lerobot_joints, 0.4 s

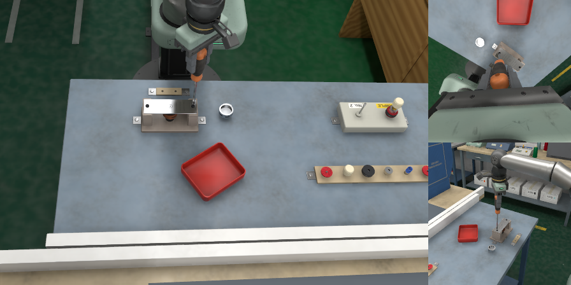R joints -11 19 -16 70 5 91 136, 555 -4 237, 1 0 -100, 64 -77 1, 33. Torso joints 351. Base. Camera 1269 -106 1067, -51 13 -85, 7 99 10
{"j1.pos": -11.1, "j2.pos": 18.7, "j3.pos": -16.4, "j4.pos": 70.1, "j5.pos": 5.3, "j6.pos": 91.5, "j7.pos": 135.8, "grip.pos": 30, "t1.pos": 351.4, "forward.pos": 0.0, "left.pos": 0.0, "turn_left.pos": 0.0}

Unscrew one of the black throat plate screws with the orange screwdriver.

{"j1.pos": -11.2, "j2.pos": 18.7, "j3.pos": -16.3, "j4.pos": 71.4, "j5.pos": 4.9, "j6.pos": 90.5, "j7.pos": 134.9, "grip.pos": 0, "t1.pos": 351.4, "forward.pos": 0.1, "left.pos": 0.0, "turn_left.pos": 0.0}
